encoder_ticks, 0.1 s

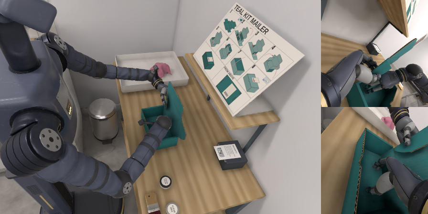R joints 32 6 -47 79 41 -63 -29, 512 72 18, 5 -1 -100, 34 94 1, 67, tips 15 6 125, 24 88 126, 6 88 125, -10 41 64, -21 39 58. L joints 30 31 -28 61 125 -65 -13, 570 154 138, -31 -93 -18, -95 32 0, 15, tips 16 -26 125, 21 -56 126, 4 -55 126, -13 -52 122, -27 -52 109. Torso joints 782. Base. Camera 258 -550 920, 24 64 -73, 96 -27 9
2409,2111,1510,2950,2515,1333,1718,67,15,6,125,24,88,126,6,88,125,-10,41,64,-21,39,58,2391,2405,1727,2739,3474,1313,1903,15,16,-26,125,21,-56,126,4,-55,126,-13,-52,122,-27,-52,109,782,0,0,2048

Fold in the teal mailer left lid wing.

2409,2111,1511,2947,2517,1336,1715,79,15,-1,125,24,94,126,6,93,126,-10,41,65,-21,40,59,2368,2417,1736,2768,3477,1332,1911,21,16,-23,125,21,-60,126,4,-59,126,-13,-55,121,-27,-56,109,782,0,0,2048
